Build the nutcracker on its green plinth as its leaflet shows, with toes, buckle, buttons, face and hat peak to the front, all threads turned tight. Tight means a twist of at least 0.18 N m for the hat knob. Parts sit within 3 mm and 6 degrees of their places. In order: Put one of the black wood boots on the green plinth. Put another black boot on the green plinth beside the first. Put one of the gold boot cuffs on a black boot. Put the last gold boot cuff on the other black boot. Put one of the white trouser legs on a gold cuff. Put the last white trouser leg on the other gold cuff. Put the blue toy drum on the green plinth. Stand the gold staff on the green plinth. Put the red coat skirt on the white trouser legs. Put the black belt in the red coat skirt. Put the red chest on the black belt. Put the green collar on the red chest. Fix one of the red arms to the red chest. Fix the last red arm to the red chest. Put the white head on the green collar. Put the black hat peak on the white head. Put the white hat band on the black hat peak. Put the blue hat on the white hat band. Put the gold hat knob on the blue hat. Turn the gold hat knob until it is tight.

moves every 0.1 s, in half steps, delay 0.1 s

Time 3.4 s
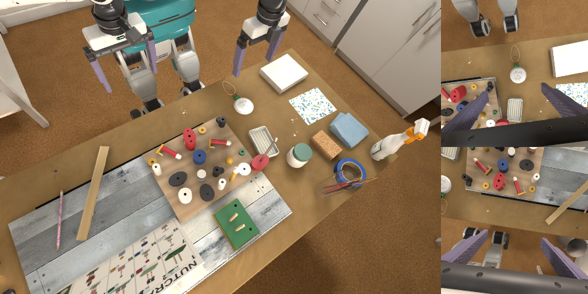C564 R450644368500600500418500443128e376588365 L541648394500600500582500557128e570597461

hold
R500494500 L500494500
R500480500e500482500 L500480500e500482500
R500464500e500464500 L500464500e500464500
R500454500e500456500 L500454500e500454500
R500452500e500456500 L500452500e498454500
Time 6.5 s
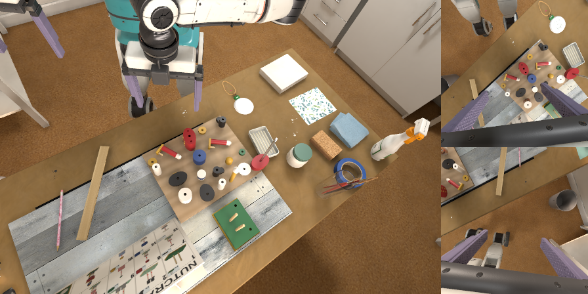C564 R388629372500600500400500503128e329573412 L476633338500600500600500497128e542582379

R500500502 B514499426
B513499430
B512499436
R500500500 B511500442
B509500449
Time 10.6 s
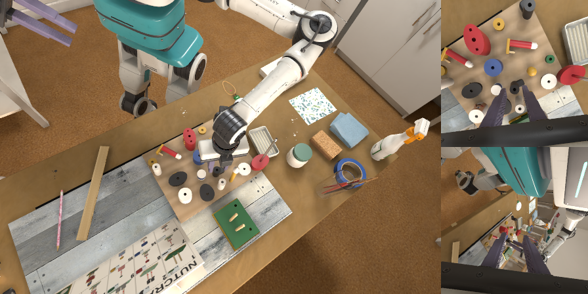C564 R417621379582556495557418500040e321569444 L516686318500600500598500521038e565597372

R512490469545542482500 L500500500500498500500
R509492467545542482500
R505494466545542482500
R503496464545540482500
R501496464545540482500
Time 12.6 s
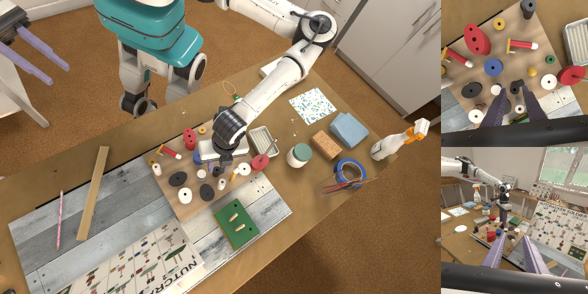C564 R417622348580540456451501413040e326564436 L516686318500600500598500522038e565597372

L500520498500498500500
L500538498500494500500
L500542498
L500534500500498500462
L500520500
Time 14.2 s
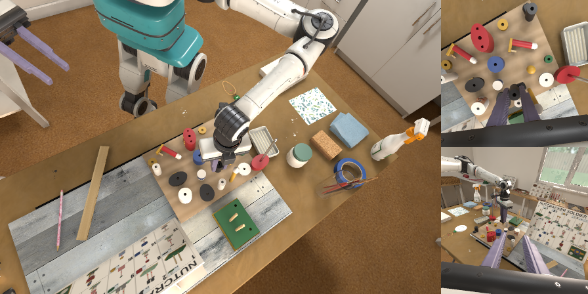C564 R417622349580540456451500413040e326564436 L517677317499600499597501526024e566596373

L517392440502496500500
Re500500500 L522416416502496500500e465488450
L529456397500494498500
L533494385
L531528395498496498500
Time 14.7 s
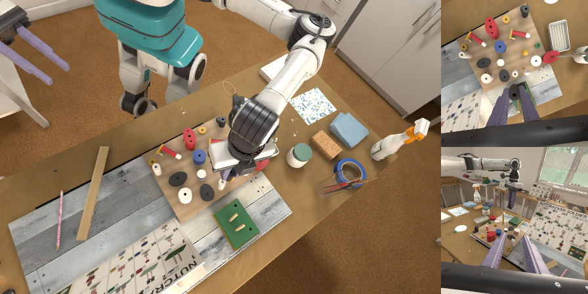C564 R417622349580540456451500413040e326564436 L522652299499600501595501530024e559594363

L524542415
L518544442
L511536465
L506522485
L501508494
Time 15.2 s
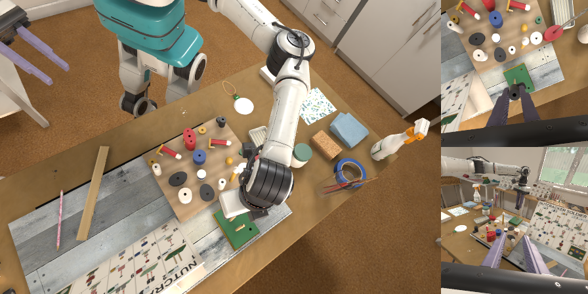C564 R417622348580540455451500413040e326564436 L528661279500600501595500532024e546596352

hold
hold
L500506498
L500510498
L500510498
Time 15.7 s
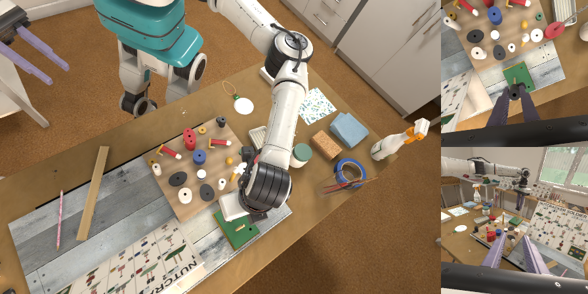C564 R417622349580540456451500413040e326564436 L528662278500600500595500532024e546596351

L500510500
L500512500
L500514500
L500530500
L500548500
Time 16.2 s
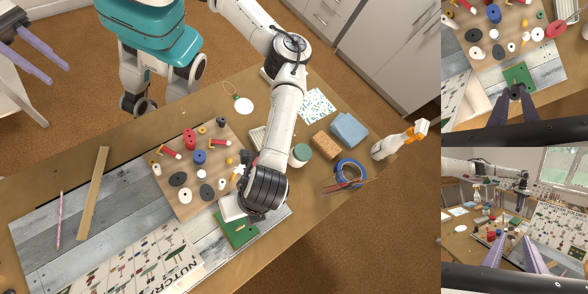C564 R417622349580540456451500413040e326564436 L528666278500600500595500532024e546597351

L500572500
L498588498
L500586498
L500572500
L500552500
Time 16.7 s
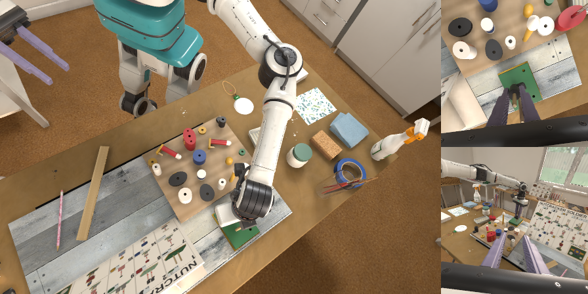C564 R417622349580540456451500413040e326564436 L528686278500600500595500532024e544604350

L500534500
L500516500
hold
hold
L500504500500498500516
hold
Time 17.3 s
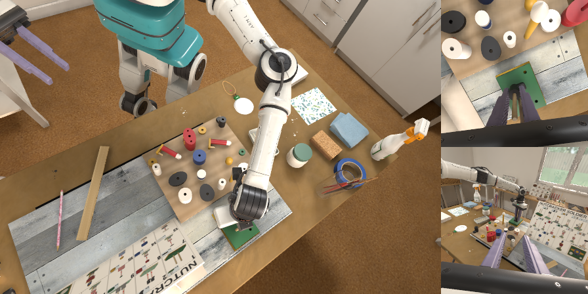C564 R417622349580540456451500413040e326564436 L528692278500600500595500532024e542607350

L500504500500500500500
hold
hold
hold
L500496502
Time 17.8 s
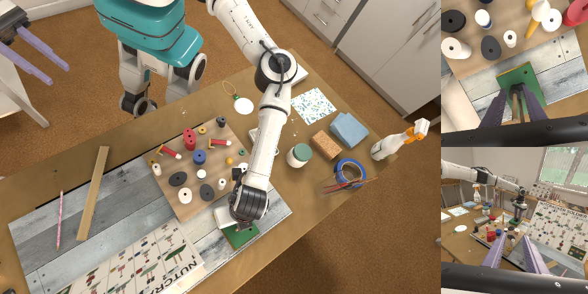C564 R417622348580540456451500413040e326564436 L528693278500600500595500532040e542607350

L496482514
L489464531
L482442554
L476426571500498500500
L474416581498490500500
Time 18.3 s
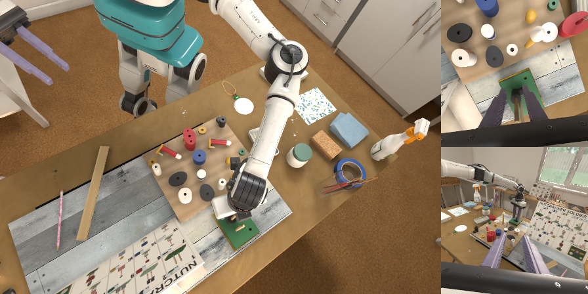C564 R417622348580540456451500413040e326564436 L526685285500600500595500532040e550603355

L474416585496478499500
L480430586494460497500
L484446585493446495504
L489462579491440493500
L493474578491438493500
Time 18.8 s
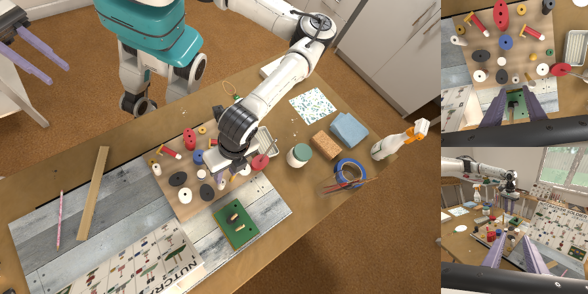C564 R417622349580540456451500413040e326564436 L520666307504600494582500557040e564596370

L495486574491438491500
L500492573494438489500
L500498571496438487500
L502504569498440486500
L502508569498440486500
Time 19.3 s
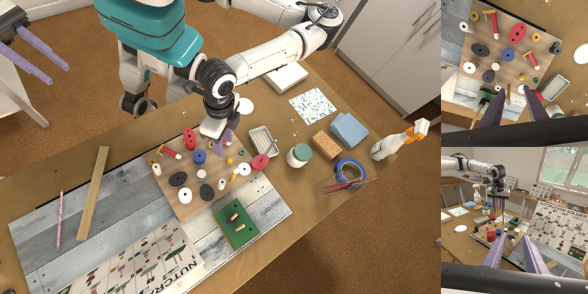C564 R417622349580540456451500413040e326564436 L519662328519598491537501593044e568595376

L504512567498440486500
L506516568502438486500
L506520568504438486500
L506526568504440484500
L506530570504440484500
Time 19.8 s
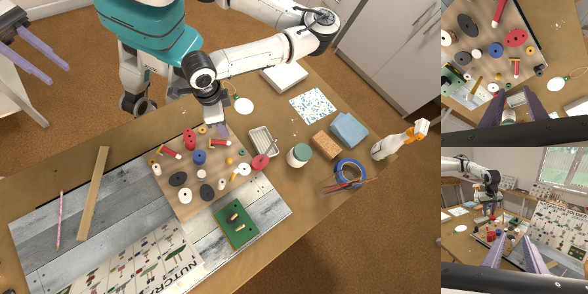C564 R417622349580540456451500413040e326564436 L520665346533594506482500598044e566596373

L508536570506440487500
L508544568508442489500
L508550560507448491500
L507550548507458493500
L504544531507470495500
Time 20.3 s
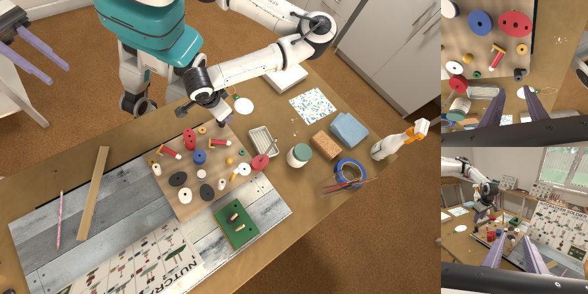C564 R417622349580540456451500413040e326564436 L522676364535589530434501575044e565598372

L502536516505480497500
L501520506500490498500
hold
hold
hold
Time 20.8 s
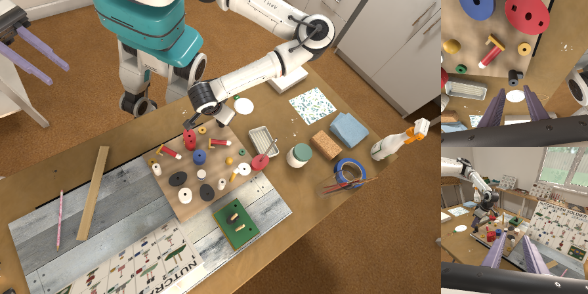C564 R417622348580540456451500413040e326564436 L523684369532586539422501563044e565599372

L498520498502496502500
L498542500502494502500
L500544500500496502500
L500534500500498502460
L500520500500498502460
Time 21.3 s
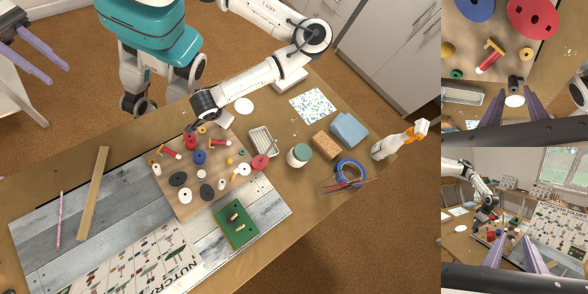C564 R417622348580540456451500413040e326564436 L522691369530586540420500560044e564601371

L500506500498500500460
L500500498498500500500
hold
L500500500500500500475
L500496500
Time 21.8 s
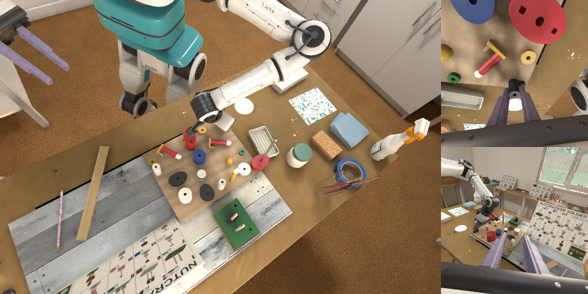C564 R417622349580540456451500413040e326564436 L522693369529587540420499560024e564602371

L500476498500502500500
L501452490500506500500
L505430464502520500500
L507418434502532500500
L511418411500542498500
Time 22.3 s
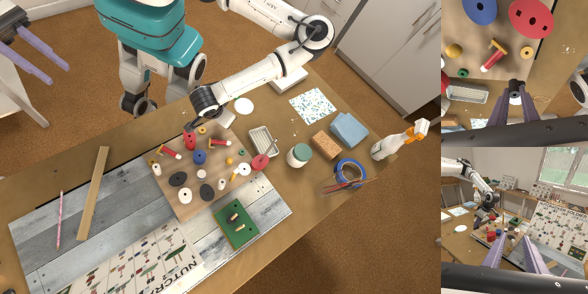C564 R417622349580540456451500413040e326564436 L523684365532587538424499565024e565599372

L513426397500550498500
L513438393500554498500
L513446395500554498500e475494466
L512450391500558498500e476482468
L513452383498562500500e479480475
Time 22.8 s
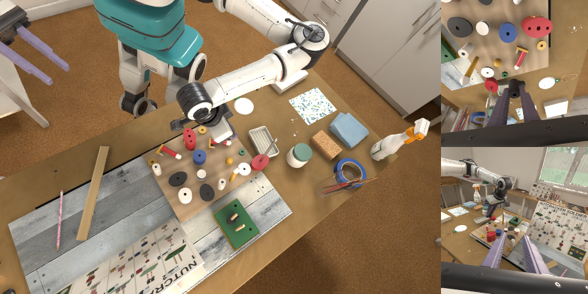C564 R417622348580540455451500413040e326564436 L526665339545587521460499592024e559599364

L514456377498564500500
L514460373498566500500
L515466371498566498500
L515472371498564498500
L515484369498560500500
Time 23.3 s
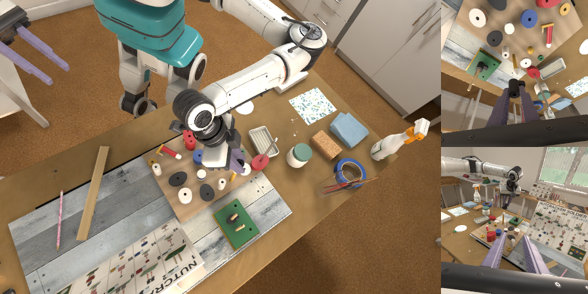C564 R417622349580540456451500413040e326564436 L530653306549587492518498598024e555596359

L513494368496554501500
L511514384496546499500
L509534408496536499500
L507544440498526500500
L502544470498516500500
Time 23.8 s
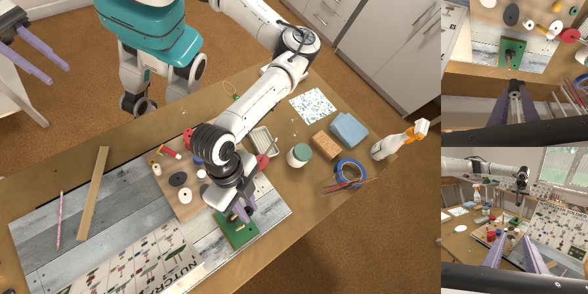C564 R417622348580540455451500413040e326564436 L534654275541587471559499581024e550596355

L501530490498508500500
L500512498
hold
hold
L500504500500498502500
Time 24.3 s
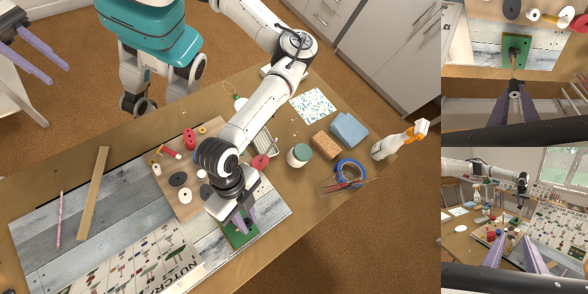C564 R417622349580540456451500413040e326564436 L534660271538587468565499576024e550598355

L498506498499494504500
L500506498
L500506500500498500500
L500506500
L500508500
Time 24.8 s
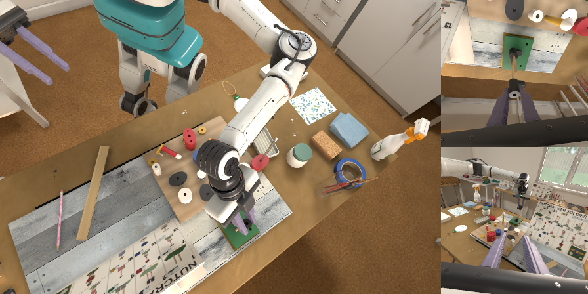C564 R417622348580540456451500413040e326564436 L534662271538587469563500578024e550598354

L500510500
L500514500
L500530500
L500548500
L500572500
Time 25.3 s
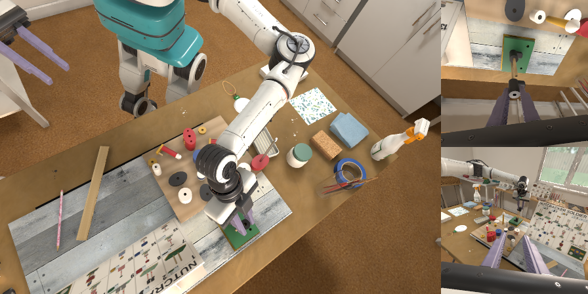C564 R417622349580540456451500413040e326564436 L534667270538587469563500578024e549599354

L498588500e487520492
L498586500e487520492
L500572500e487518492
L498580502
L501548496
